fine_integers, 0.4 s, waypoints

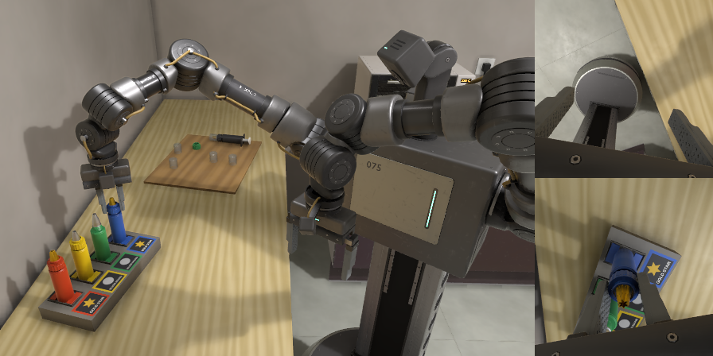R 469 -604 144, 0 1 -100, -85 53 0, 32. L 384 -45 213, 0 0 -100, 0 -100 0, 110. Base. Camera 938 256 742, -69 -53 -49, -62 79 1
46911,-60377,14412,-15172,27430,87,3189,38418,-4522,21343,-31411,0,6,11000,0,0,0

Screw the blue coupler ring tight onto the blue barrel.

46934,-60391,14394,-1971,31285,61,19,38392,-4594,21311,-31414,-1,4,11000,3,0,0
